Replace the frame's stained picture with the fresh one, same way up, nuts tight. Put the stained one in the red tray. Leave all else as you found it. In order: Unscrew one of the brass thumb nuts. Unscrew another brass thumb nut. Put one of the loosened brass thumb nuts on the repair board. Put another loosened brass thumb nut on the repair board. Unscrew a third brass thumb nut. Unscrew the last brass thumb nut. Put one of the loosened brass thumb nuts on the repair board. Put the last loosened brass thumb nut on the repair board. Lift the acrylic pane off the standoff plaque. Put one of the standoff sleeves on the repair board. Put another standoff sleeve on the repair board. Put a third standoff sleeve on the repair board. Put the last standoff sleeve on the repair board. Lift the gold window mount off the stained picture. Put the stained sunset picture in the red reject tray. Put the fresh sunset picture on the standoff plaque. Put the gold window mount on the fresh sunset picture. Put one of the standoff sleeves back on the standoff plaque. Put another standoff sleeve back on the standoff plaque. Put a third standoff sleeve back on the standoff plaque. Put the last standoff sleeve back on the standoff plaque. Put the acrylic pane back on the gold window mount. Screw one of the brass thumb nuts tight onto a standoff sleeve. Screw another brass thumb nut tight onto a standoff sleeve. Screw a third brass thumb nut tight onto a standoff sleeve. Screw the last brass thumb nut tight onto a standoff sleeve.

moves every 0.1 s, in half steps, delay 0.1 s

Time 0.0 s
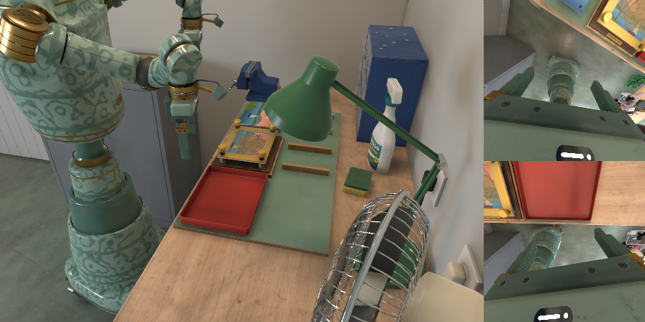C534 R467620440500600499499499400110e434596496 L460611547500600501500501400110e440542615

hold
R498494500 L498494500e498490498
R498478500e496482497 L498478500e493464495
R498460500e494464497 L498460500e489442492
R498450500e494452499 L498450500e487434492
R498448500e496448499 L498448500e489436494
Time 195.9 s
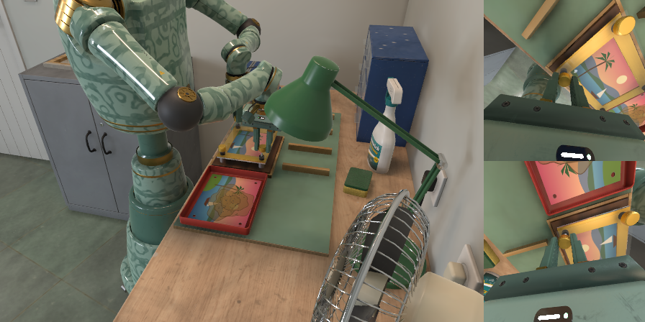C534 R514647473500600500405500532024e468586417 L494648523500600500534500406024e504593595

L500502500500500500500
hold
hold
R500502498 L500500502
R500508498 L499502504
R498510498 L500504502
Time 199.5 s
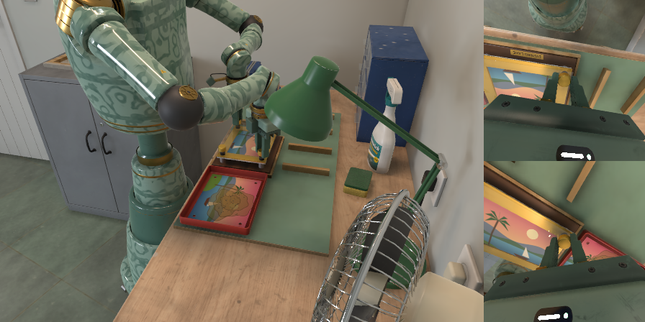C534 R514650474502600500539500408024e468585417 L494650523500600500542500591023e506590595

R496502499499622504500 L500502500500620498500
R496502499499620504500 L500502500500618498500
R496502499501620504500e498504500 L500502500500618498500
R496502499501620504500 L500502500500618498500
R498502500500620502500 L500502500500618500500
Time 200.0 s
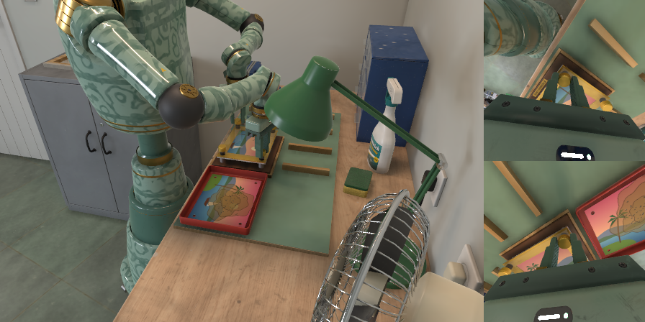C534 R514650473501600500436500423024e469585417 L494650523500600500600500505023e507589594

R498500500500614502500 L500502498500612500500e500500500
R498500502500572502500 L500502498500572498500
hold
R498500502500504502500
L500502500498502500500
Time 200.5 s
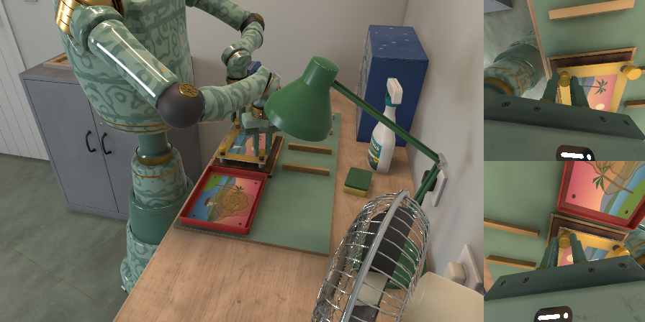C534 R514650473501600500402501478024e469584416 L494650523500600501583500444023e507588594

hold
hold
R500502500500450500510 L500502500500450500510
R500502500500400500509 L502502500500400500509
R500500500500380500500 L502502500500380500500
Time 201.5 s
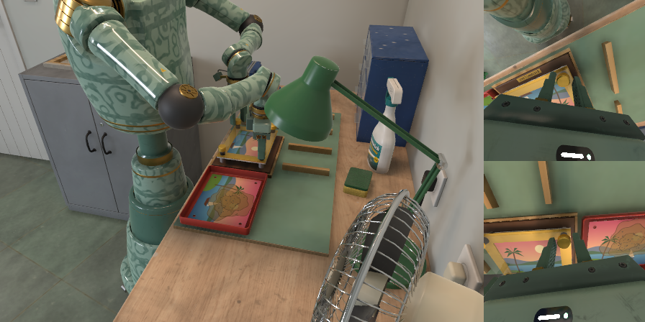C534 R514650473500600501512501401033e468585417 L494651523500600500564500577032e506590595

R498498500500378498500 L498500500500380500500e493508503
R498498500500380498500 L498498500500380500500
R500500500500378498500 L498498500500378500500
R500500498500380500500 L498500500500380500500
R500500498502380500500 L500500500500378502500e494508501
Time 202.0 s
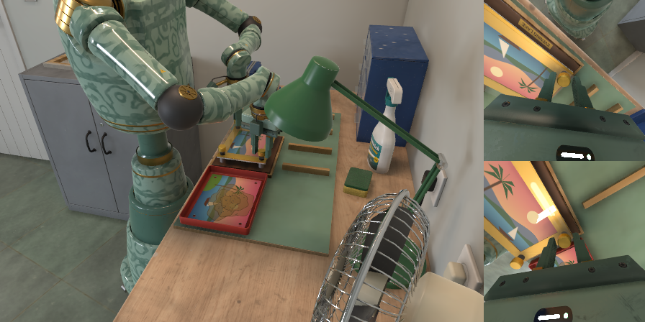C534 R513650473500600500595500468033e468585417 L494651523500600500459500591032e505591595

R500498500502378498500 L500500500500378502500
R498500500502378498500 L498500500500380500500
R498500500500380498500 L498498498500380500500
R500500498500380498500 L500500500500378502500
R500498500502380498500 L500500500500380502500e494508501
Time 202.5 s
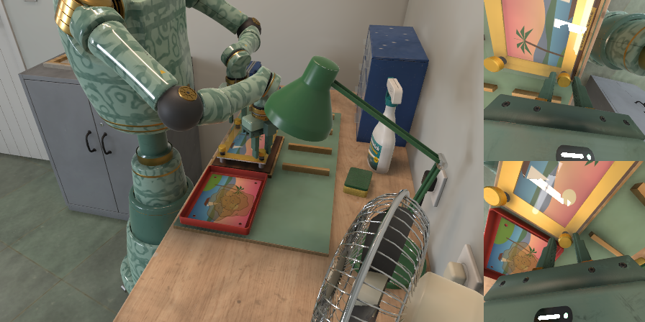C534 R513650473500600500577500563033e468586417 L494651523500600500401500514032e504592595

R500498500502380498500 L500500500500380500500
R500500500502380498500 L500498500500380500500
R502500500502380498500 L500498500500380502500
R502500500502378498500 L500500500500380502500e494508501
R500498500500380498500 L500500500500380502500
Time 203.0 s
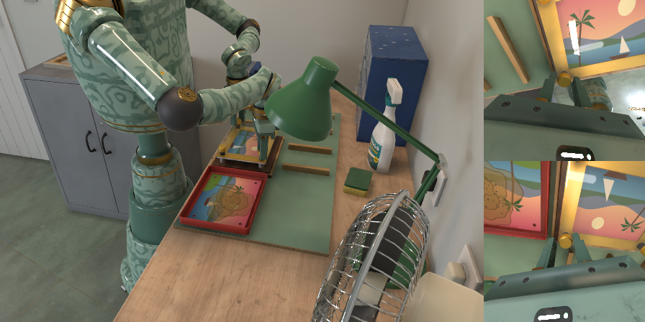C534 R514650473500600500477500597033e468586417 L494651523500600500444500417032e503593595

R498498500500396498481 L500500500500396500481
R500498500500478498500 L500500500500478500500
R500500500500568500500e496506499 L498500500500568500500
R500500500500612502500 L498500500500612500500
R498500500500620502500 L498500500500620498500
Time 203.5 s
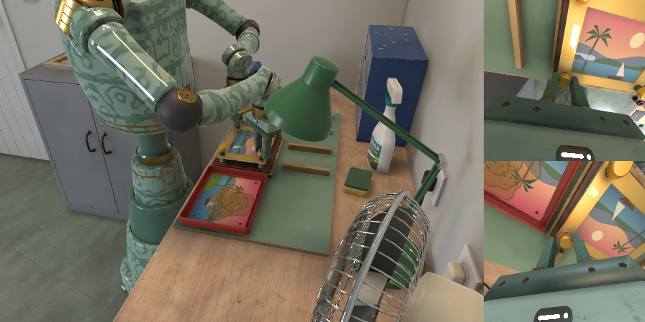C534 R514650473500600501470499595024e467587417 L494651523500600500451500413024e503594595

R499500496498620502500 L498500502500620498500e500498500
R499500496498622502500 L497500504500622500500
R499500496496622501500 L497500504500622498500
R499500496495622503500 L499500504500622498500
R499500496497622504500 L499500504502622498500e502498500
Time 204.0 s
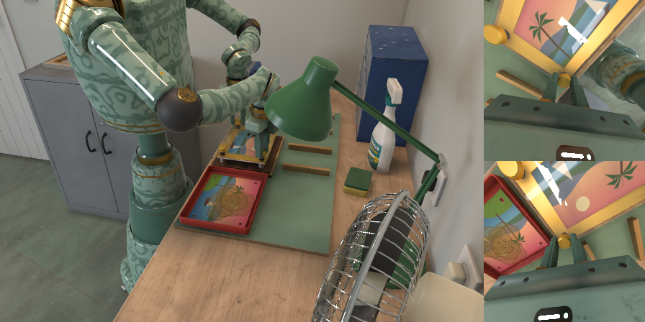C534 R514650474501600501565499576024e467586417 L494651523500600499400500495024e504593595

R499500496497620504500 L499500504502620498500
R499500496497620504500e500502502 L501500504500620498500
R497500495497620504500 L501500504501620496500
R496500497497620504500 L501500504501620496500
R496500497497622506500 L503500505501622496500
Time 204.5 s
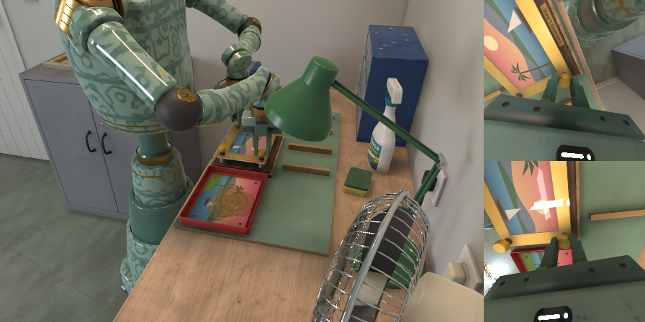C534 R514650474502600501594499465024e467586417 L494651523499600500462500593024e505591595

R496500497497620506500 L503500505500620498500
R498500498499620506500 L504500503498620498500e499498504
R498500498499620504500 L504500503498620498500
R498500498499622504500 L504498501498620498500
R498500500499620504500e500502500 L504498501498620498500
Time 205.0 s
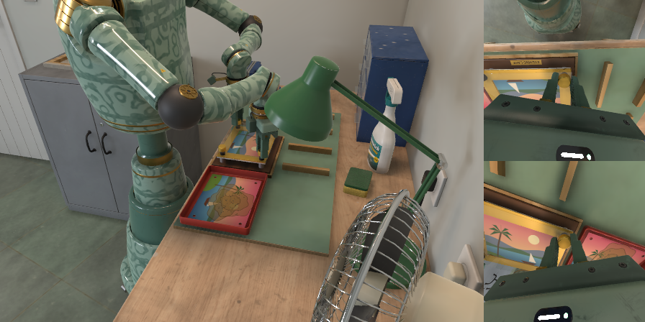C534 R514650473501600500520500402024e468585417 L494651523499600500558500581024e506590595

R498500500499620504500 L504498499498622498500
R498500500500620502500 L504500499498620498500
R500500500500622502500 L504500499498620498500e500498502
R500500500498622502500 L502498498498622498500
R500500498497614504500 L503498496498614498500
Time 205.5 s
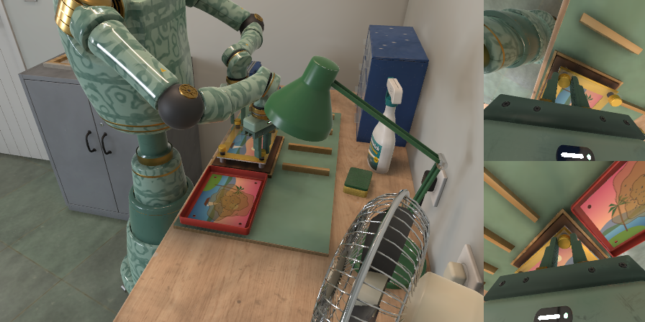C534 R514650473501600500414501449024e469584417 L494651524500600500596500472024e507589594

R500500500500570502500 L503498496498572498500
R500500500500526502500
L500498498
hold
R500500500500492500510 L500498498498492500510
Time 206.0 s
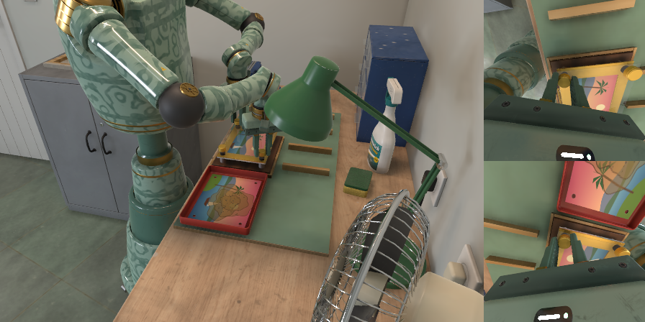C534 R514650473500600500402500478024e469584417 L494651523500600500582500443024e507588594

R500500500500450500508 L500498498500450500508
R500500500500404500500 L500500500500404500500e493508503
R498498500500384500500 L500500502500382500500
R498498502502380498500 L500500502500380500500
R498500502502378498500 L498498500500380500500
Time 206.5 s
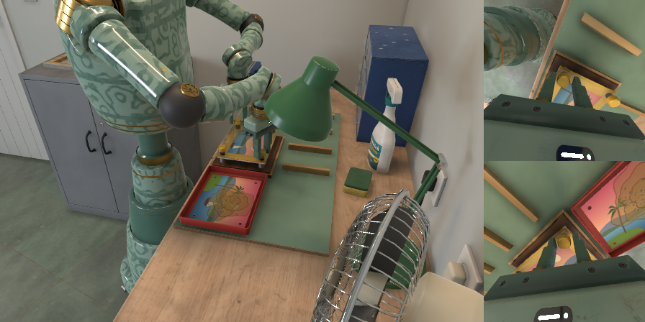C534 R514650473500600500438500421032e469584417 L494651523500600500600500509032e507589595

R498500500502378498500 L498500500500378500500e494510501
R498500498500380498500 L498500500500378500500
R498500500500380498500 L498500502500380500500
R498498500500378498500 L500498500500380500500
R500498500502380498500 L500498500500380500500
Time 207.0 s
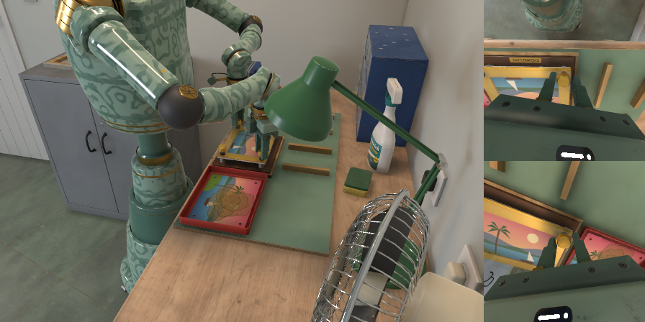C534 R513651473500600500545500410032e468585417 L494651523500600500536500593032e506590595

R500500498502380498500 L498500500500378502500e494508501
R498500500500380498500 L498500500500380502500
R498500500500378498500 L498500500500380500500
R500498500500380498500 L498498500500380500500
R500500500500378498500 L498500500500378502500e494508499
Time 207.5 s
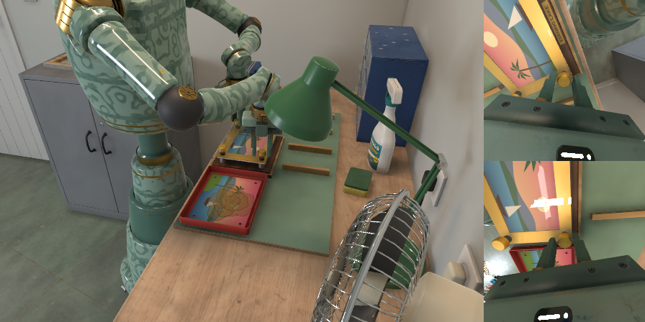C534 R513651473500600500600500501032e468586417 L494651523501600500432501573032e505592595

R500500500502378498500 L500500498500378502500
R500500500502380498500 L500500500500380502500
R500498498500380498500 L500498500500380502500
R500498498500380498500 L500500500502380500500e494508499
R500498500502380498500 L500500500502378500500
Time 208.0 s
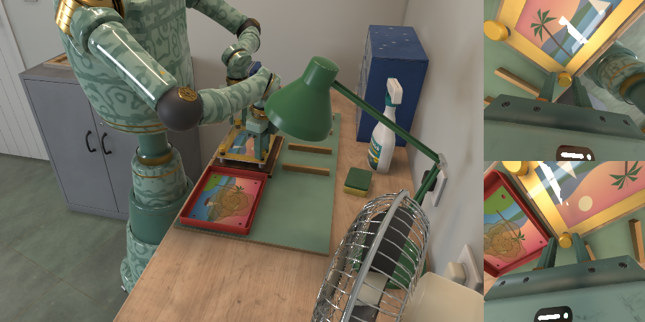C534 R514650473500600500543500590032e468586417 L494651523500600500405500470032e504593595

R500500500502380498500 L500500500500378502500
R500500500500380498500 L500498500498380502500
R500500502500378498500e497508504 L500498500500380500500
R500500502502394498481 L500500500500396500481
R500500500502478500500 L500500500500478500500e496506501
